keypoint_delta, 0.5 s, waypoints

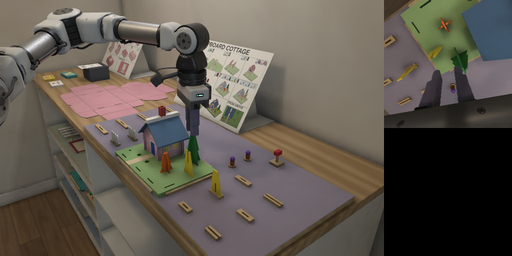R -1 335 730, 0 100 0, -32 0 95, 22. Base. Camera 481, 0 42 91, 100 1 0

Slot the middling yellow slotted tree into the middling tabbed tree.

R522506458475501500523501501 B500500500
